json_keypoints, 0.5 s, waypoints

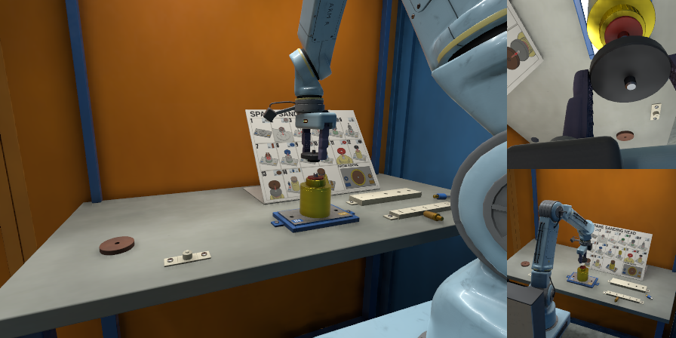R 502 -49 159, 0 0 -100, -100 -1 -1, 56. Camera -29 265 229, 93 -31 -18, -32 -95 -1
{"arm": {"points": [501.2, -49.1, 278.6, 539.8, -48.3, 158.8, 463.9, -49.0, 158.4]}}

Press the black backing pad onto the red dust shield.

{"arm": {"points": [499.3, -53.8, 261.3, 532.9, -53.1, 141.4, 466.3, -54.1, 141.2]}}
